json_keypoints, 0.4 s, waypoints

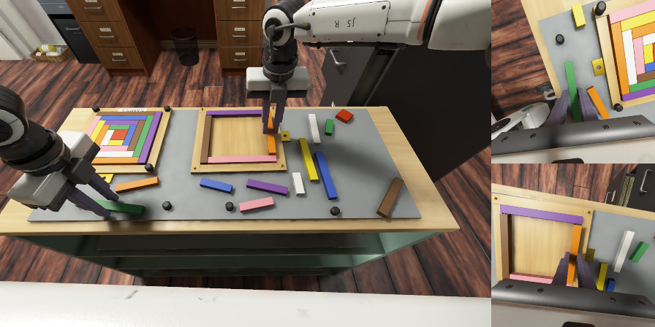R 552 -53 49, 3 0 -100, 5 -100 0, 18. L 326 314 31, 0 0 -100, 99 -10 0, 27. Base. Head 2 55. Camera 142 2 461, 58 2 -82, 3 -100 0
{"right": {"points": [548.5, -52.8, 169.1, 550.6, -34.0, 49.1, 552.6, -71.9, 49.2]}, "left": {"points": [326.0, 314.4, 150.5, 349.2, 311.6, 30.5, 302.9, 316.2, 30.5]}, "base": [0.0, 0.0, 0.000], "head": [0.029, 0.958]}

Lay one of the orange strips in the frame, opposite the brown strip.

{"right": {"points": [553.3, -55.5, 156.5, 552.9, -45.7, 36.5, 554.0, -65.6, 36.6]}, "left": {"points": [326.1, 314.5, 150.8, 349.4, 311.8, 30.8, 303.1, 316.1, 30.8]}}
